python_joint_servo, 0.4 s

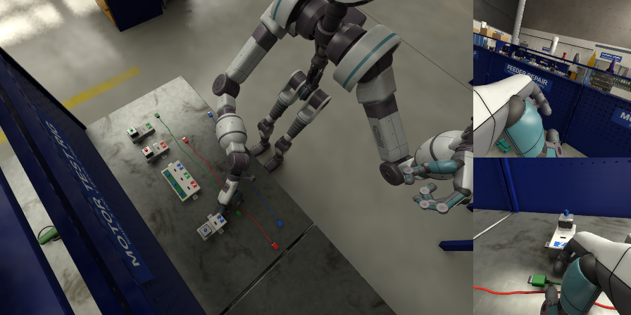R joints 55 8 -63 85 16 -57 79, 711 266 864, 1 54 -84, 100 -3 -1, 17, tips 24 32 134, 25 84 135, 8 54 91. L joints 18 53 64 132 71 -93 62, 422 563 1436, 70 -43 -58, -66 -70 -27, 17, tips 24 -32 133, 26 -85 135, 9 -55 93. Torso joints 537. Base. Camera 887 359 1969, -30 -25 -92, -77 64 8
right.servo_j([0.967, 0.133, -1.095, 1.479, 0.288, -0.987, 1.383])
right.gripper.move(0.017)
right.move_thumb(0.024, 0.032, 0.134)
right.move_index(0.025, 0.084, 0.135)
right.move_middle(0.008, 0.054, 0.091)
left.servo_j([0.322, 0.925, 1.122, 2.305, 1.231, -1.631, 1.091])
left.gripper.move(0.017)
left.move_thumb(0.024, -0.032, 0.133)
left.move_index(0.026, -0.085, 0.135)
left.move_middle(0.009, -0.055, 0.093)
torso.move(0.537)
base.move(0.000, 0.000, 0.000)

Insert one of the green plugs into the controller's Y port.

right.servo_j([0.964, 0.132, -1.095, 1.470, 0.287, -0.978, 1.380])
right.gripper.move(0.018)
right.move_thumb(0.024, 0.032, 0.133)
right.move_index(0.026, 0.085, 0.135)
right.move_middle(0.008, 0.055, 0.093)
left.servo_j([0.322, 0.926, 1.120, 2.305, 1.229, -1.629, 1.091])
left.move_thumb(0.024, -0.031, 0.134)
left.move_index(0.025, -0.084, 0.135)
left.move_middle(0.009, -0.054, 0.093)
